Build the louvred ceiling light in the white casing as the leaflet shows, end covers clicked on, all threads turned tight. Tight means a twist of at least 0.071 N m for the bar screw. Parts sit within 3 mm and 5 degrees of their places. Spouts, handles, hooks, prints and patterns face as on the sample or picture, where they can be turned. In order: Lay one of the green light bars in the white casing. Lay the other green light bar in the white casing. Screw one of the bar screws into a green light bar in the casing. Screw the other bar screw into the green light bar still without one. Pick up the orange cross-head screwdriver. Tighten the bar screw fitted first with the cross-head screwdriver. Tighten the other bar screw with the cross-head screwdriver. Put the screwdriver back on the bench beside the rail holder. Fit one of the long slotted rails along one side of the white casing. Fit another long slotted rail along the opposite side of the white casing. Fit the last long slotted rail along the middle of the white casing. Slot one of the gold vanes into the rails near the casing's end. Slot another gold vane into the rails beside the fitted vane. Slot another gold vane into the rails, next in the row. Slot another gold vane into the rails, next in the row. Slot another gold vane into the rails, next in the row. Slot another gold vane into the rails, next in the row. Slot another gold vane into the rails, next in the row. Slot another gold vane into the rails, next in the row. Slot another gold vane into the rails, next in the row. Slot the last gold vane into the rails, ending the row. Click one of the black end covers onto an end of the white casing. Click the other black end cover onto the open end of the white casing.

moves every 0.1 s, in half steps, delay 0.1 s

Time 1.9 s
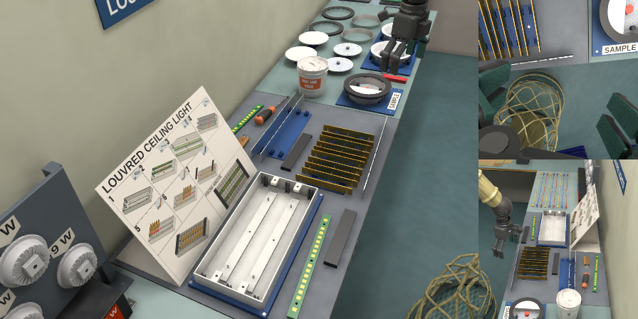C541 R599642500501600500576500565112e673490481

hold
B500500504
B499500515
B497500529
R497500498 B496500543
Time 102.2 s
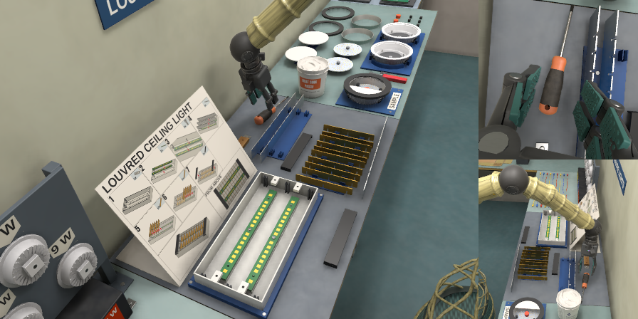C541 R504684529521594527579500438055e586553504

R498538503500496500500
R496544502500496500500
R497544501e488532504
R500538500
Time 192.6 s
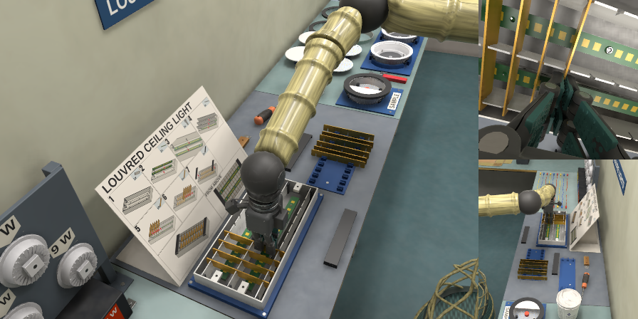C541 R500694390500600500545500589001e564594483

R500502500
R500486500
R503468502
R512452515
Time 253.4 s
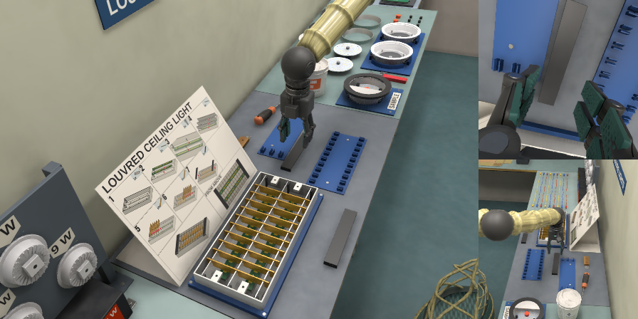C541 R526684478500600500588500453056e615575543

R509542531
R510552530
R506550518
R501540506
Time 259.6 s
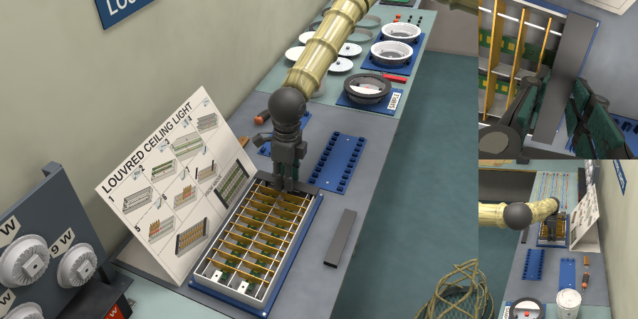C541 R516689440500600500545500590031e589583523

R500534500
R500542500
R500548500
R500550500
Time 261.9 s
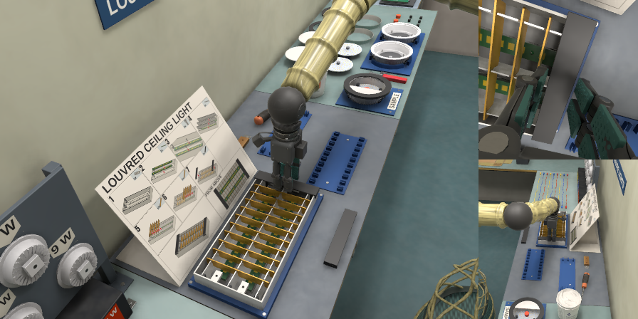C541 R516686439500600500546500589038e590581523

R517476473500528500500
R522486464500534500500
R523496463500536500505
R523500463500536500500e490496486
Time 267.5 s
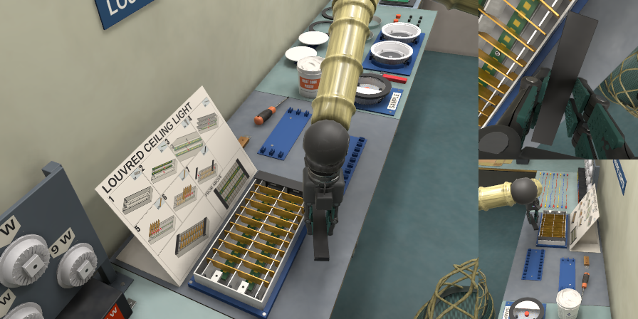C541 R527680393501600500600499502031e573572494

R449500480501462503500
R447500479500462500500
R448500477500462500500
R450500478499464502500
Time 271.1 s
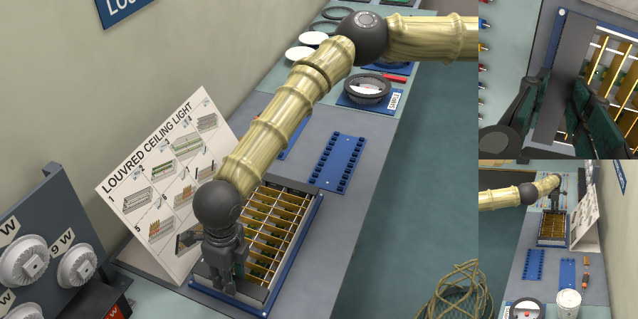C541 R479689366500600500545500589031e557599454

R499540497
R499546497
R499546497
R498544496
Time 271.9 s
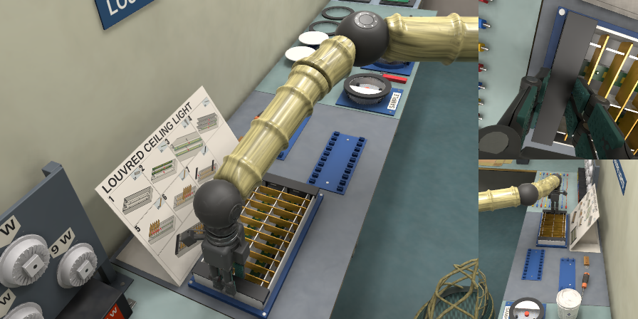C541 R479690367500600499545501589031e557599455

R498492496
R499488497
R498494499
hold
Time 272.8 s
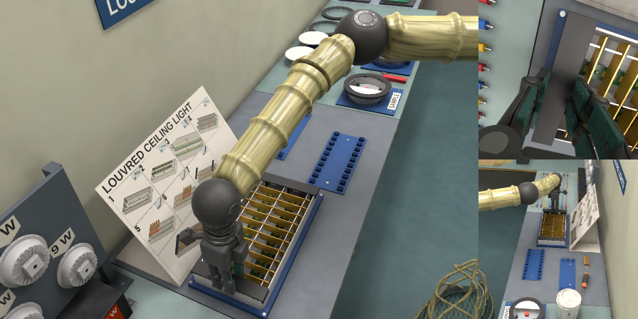C541 R479687366500600500545500589031e557598454

R500488500
R500500500
R500514500
R500520500
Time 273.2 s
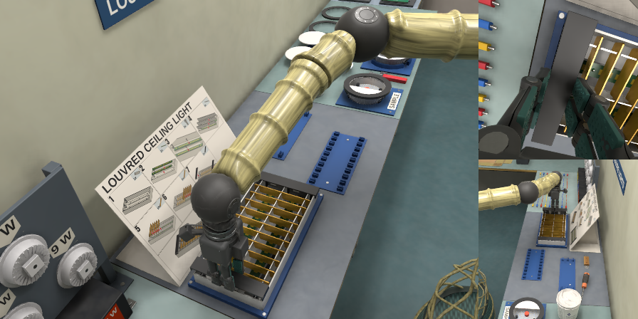C541 R479687367500600500545500589031e557598454

R501516498
R501508498
hold
hold
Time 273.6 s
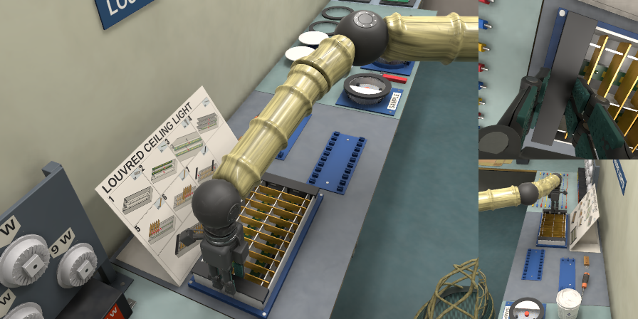C541 R479689366500600500545500589031e557599454

R499508497
R499516497
R499526497
R499532497
R499540497
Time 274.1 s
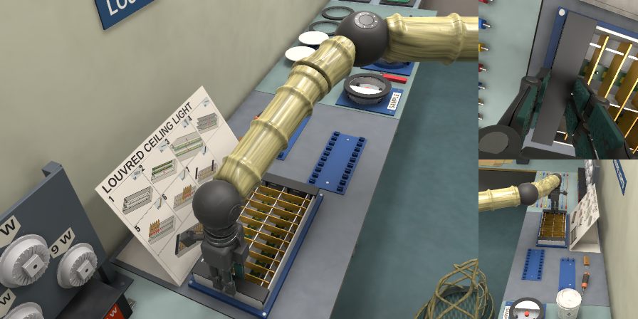C541 R479689366500600500545501589031e557600454

R499546497
R499548497
R498544496
R498534496
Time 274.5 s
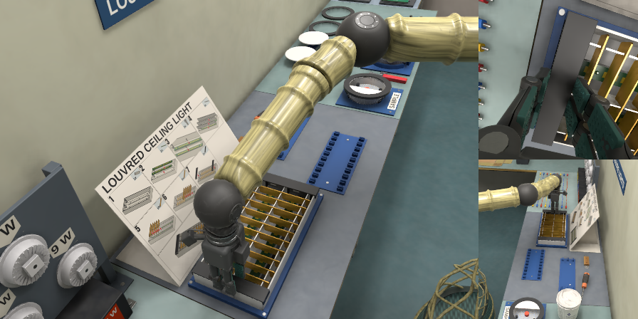C541 R479690367499600499545501589031e557600454

R498522496
R498510496
R499500497
R499494497
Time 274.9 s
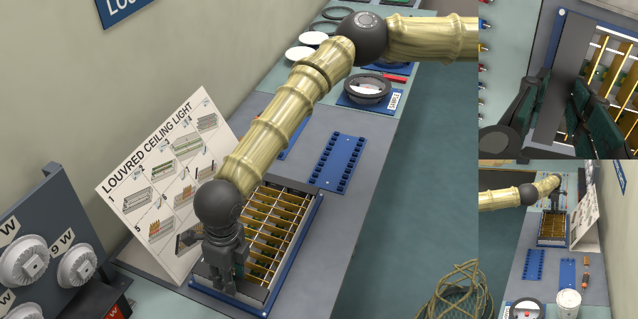C541 R479689366500600500545500589031e557599454

R498490499
R498492499
R500498500
hold
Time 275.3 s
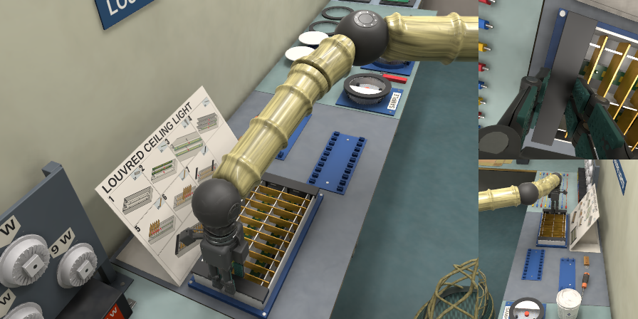C541 R479688366500600500545500589031e557599454

hold
hold
hold
R500494500
R500488500
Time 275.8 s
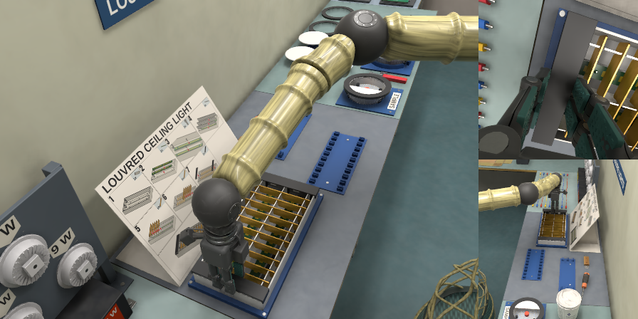C541 R479688366500600500545500589031e557598454

R500484500
R500488500
R500500500
R500514500
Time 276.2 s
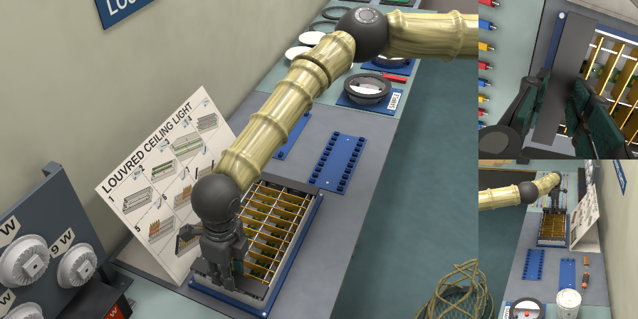C541 R479686366500600500545500589031e557597454

R500518500
R500516500
R501510498
hold
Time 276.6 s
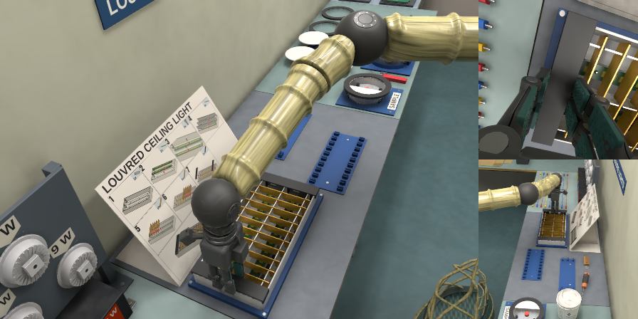C541 R479689366500600500545500589031e557599454

hold
R500502500500500500510
R499502497500500500507
hold
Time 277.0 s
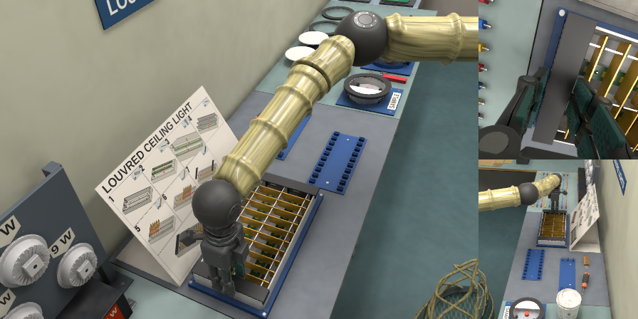C541 R479689366500600500545500589038e557599454

hold
R501494503
R501488503
R502488501500500500469
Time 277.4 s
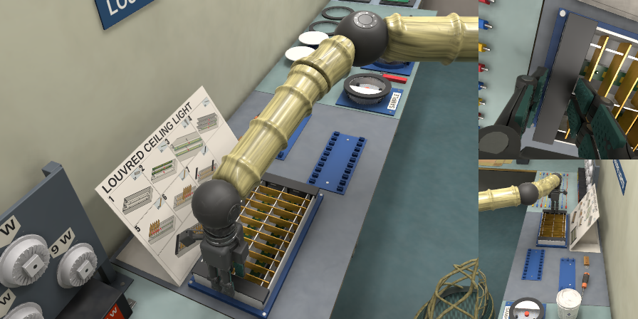C541 R479687366500600500545500589035e557599454

hold
R500498500
hold
R500504500
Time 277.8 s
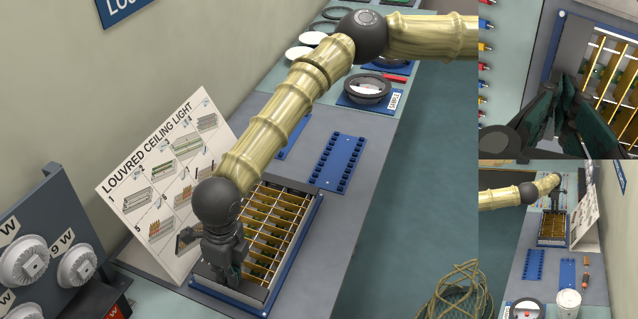C541 R479687366500600500545500589004e557598454

R500510500
R500518500
R500524500
R500532500
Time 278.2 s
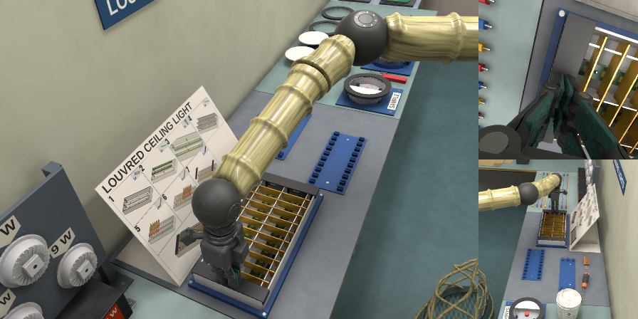C541 R479688367500600500545501589000e557599454

R498542499
R498552499
R499558497
R499562497
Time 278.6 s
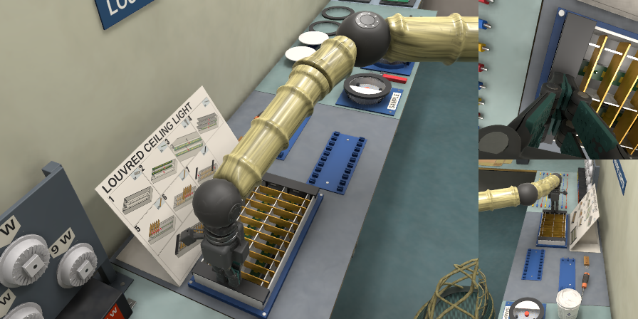C541 R479689367500600499545501589000e557600454

hold
R499558497
R499550497
R499536497
R499516497
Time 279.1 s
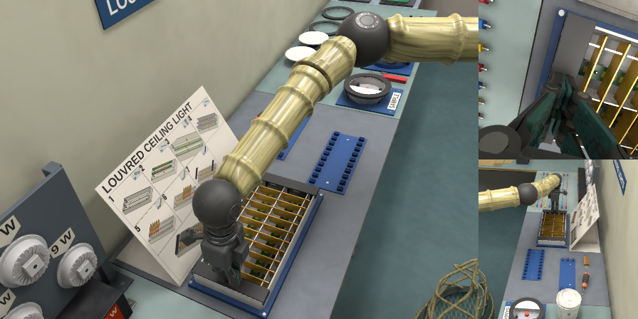C541 R479689367500600500545500589000e557600454

R499502497
R499494497
R501490498
hold
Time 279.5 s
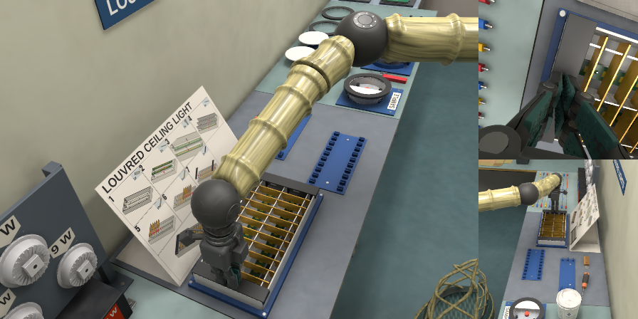C541 R479687366500600500545500589004e557599454

R499496502500500500534
hold
hold
hold
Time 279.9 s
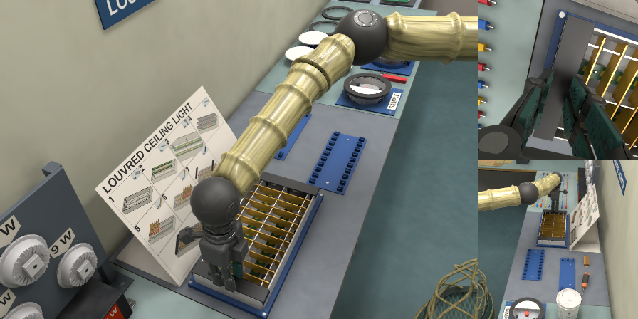C541 R479687366500600500545500589038e557598454

hold
hold
R501504498
R501508498
R500510500
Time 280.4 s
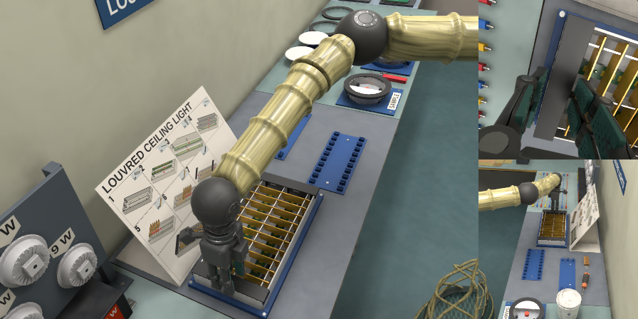C541 R479688366500600500545500589038e557599454

R500510500
R500508500
hold
hold
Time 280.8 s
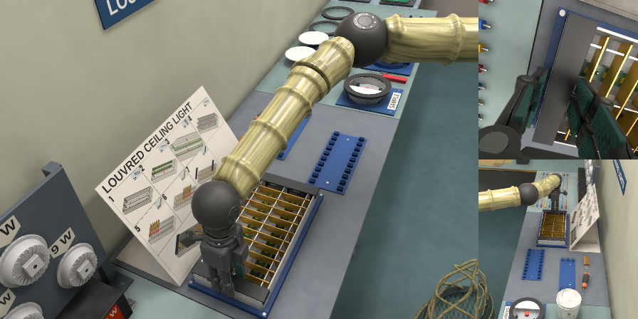C541 R479689366500600500545500589038e557600454

R502500501500500500462
hold
R500500500
hold
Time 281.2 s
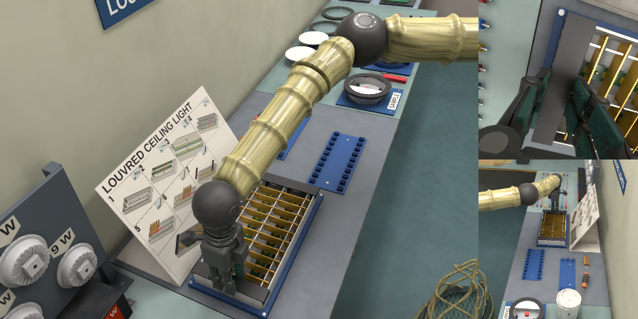C541 R479689367500600500545500589031e557600454

hold
R501498498
R499494497
R499492497
R501496498
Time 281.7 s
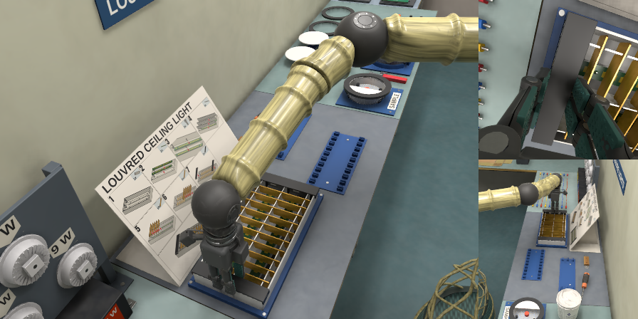C541 R479688366501600500545500589031e557599454

hold
hold
hold
R500492500
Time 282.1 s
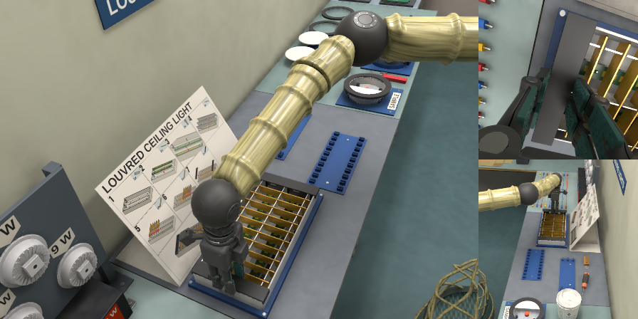C541 R479688366500600500545500589031e557599454

R500486500
R502484501
R502488501
R499500502
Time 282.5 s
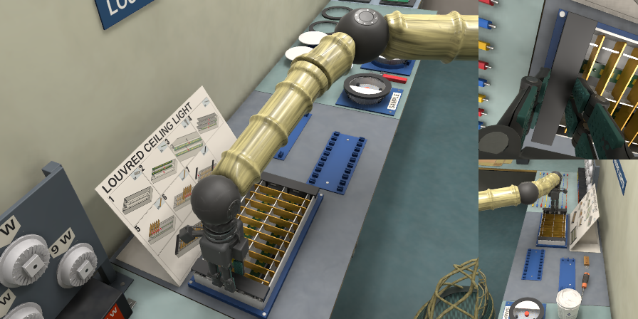C541 R479685366500600500545500589031e557597454

R500512500
R500518500
R500516500
R500510500
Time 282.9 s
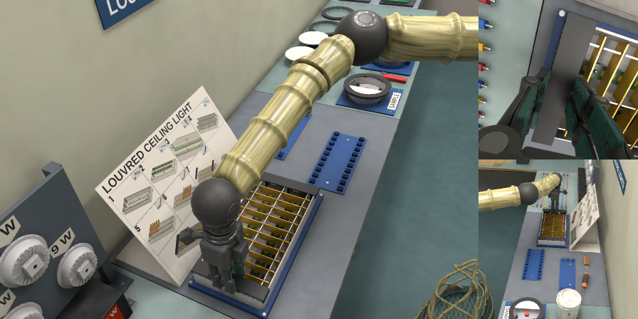C541 R479688366501600500545500589031e557599454

hold
hold
R501500498499500502510
R501500498499500502507
R499500497500500500500
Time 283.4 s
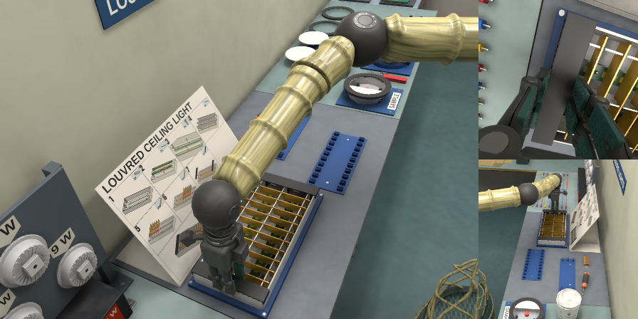C541 R479689366500600500545501589040e557599454

hold
R500498500
R501492503
R501486503
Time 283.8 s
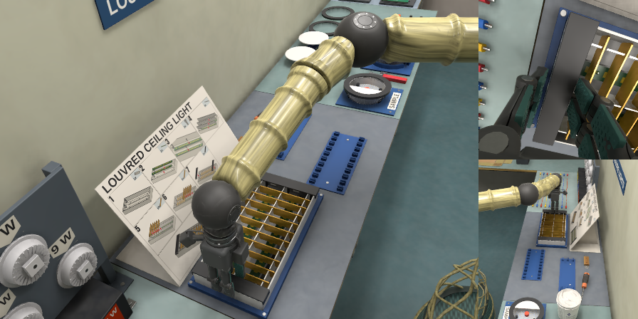C541 R479688366500600500545500589038e557599454

R500490500
hold
R500500500500500500469
hold
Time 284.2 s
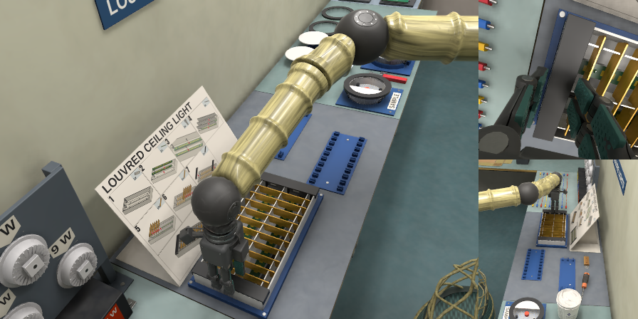C541 R479687366500600500545500589033e557598454

R500498500
hold
R500500500
R500508500
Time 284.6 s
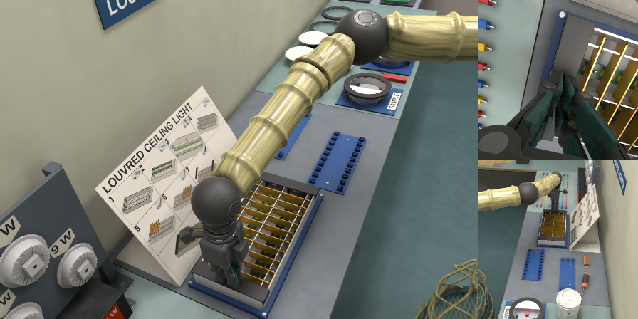C541 R479687366500600500545500589004e557598454

R500516500
R501522498
R501528498
R501538498
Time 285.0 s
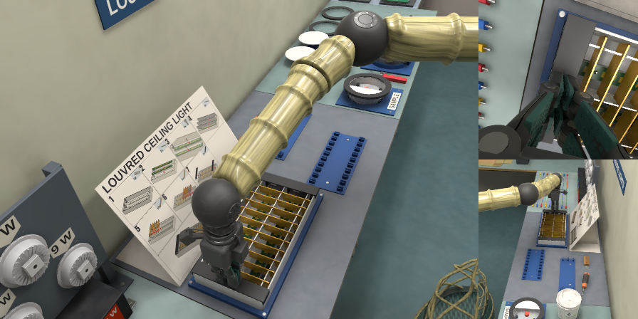C541 R479688367500600500545500589000e557599454

R499548497
R499556497
R500560496
R500562496
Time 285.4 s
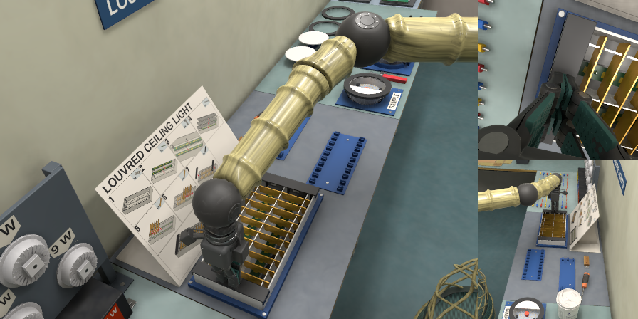C541 R479689367500600499545501589000e557600454

hold
R500554496
R500544496
R500526496
R500508496
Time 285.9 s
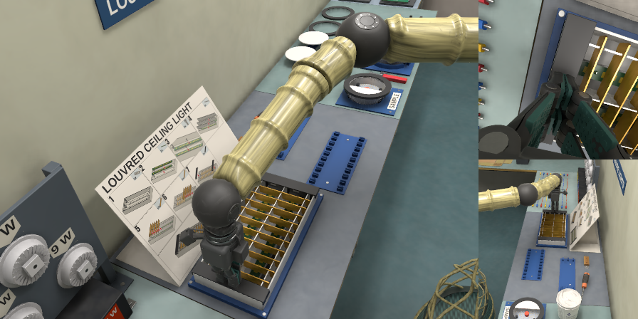C541 R479689367500600500545500589000e557600454

R500498496
R502490497
R502490501
R501494503500500500534
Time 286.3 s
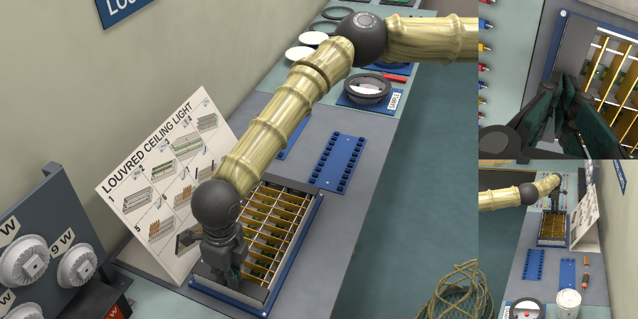C541 R479687366500600500545500589004e557599454

R499500502500500500500
hold
hold
hold
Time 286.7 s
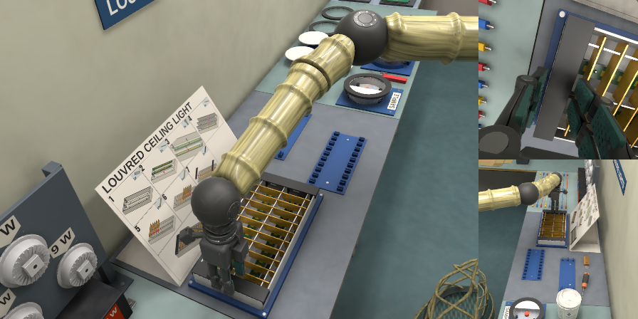C541 R479687366500600500545500589038e557599454

R500504500
R500508500
R501510498
R501510498
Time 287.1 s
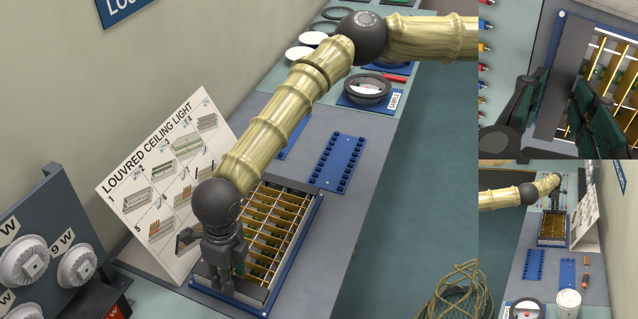C541 R479688366500600500545500589038e557599454

hold
R500502500
R500500500500500500462
hold
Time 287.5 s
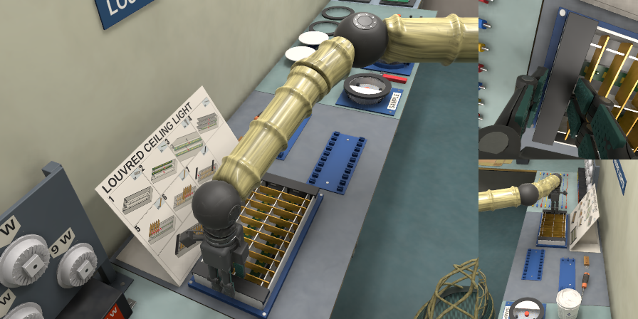C541 R479689366500600500545500589038e557600454

hold
R499502497
R499500497
R499498497
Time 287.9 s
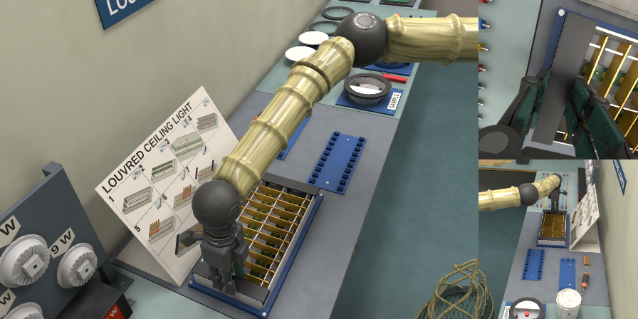C541 R479689367500600500545500589031e557600454

R499496497
R499492497
R499490497
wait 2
R499496497
R499500497499500502510
R499500497500500500507
R500502500500500500500
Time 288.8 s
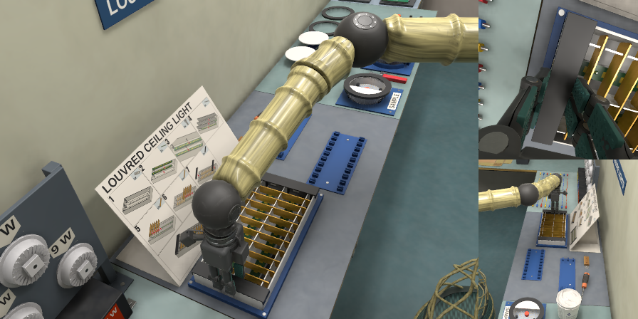C541 R479689366500600500545500589039e557600454

R500502500e502492501
R500498500
R500484500
R503472499
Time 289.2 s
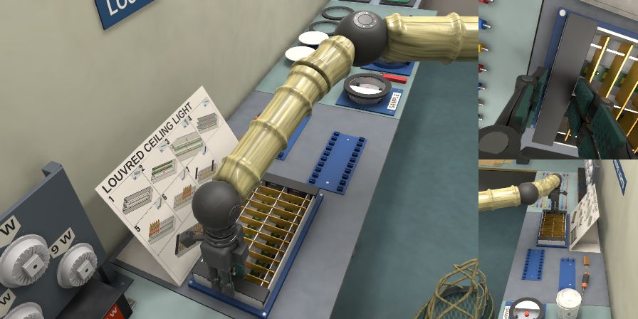C541 R479688366500600500545500589038e557598454

R509448496
R520430491500500500512
R540426480
R557432472500500500518
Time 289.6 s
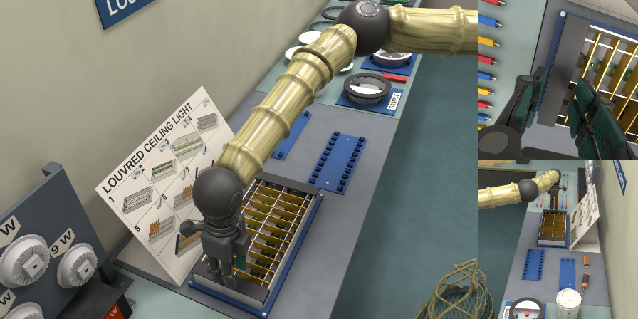C541 R482677365500600500545500589050e558590456

R562438468
R558444470
R543458477
R526476488
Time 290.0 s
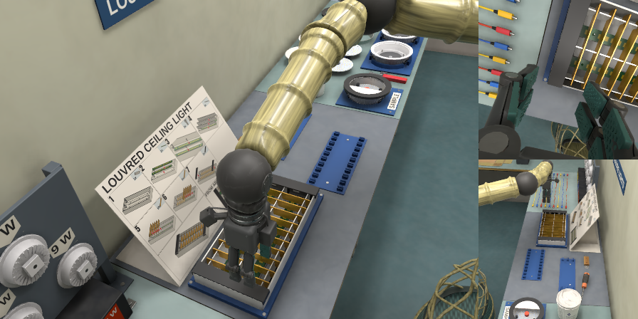C541 R496663358499600500545501589060e560580458

R510490495
hold
R501500498
hold
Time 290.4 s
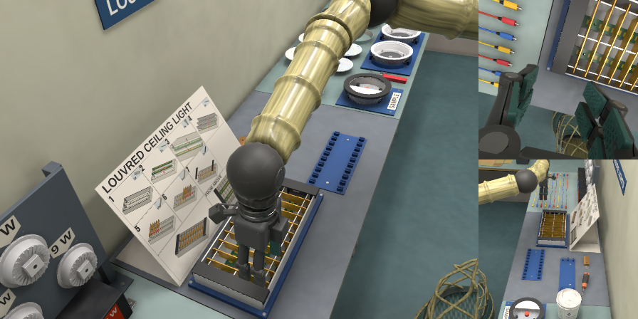C541 R497662357500600500545500589060e560579458

hold
hold
hold
hold
